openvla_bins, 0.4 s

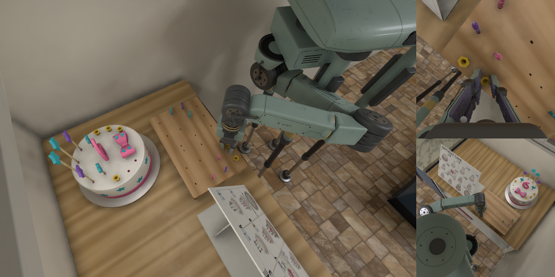R 69 25 753, -1 47 88, -97 -21 10, 18. Base. Camera 1591, 1 -47 -88

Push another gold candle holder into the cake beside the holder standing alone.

128 118 109 128 128 128 21 128 128 128
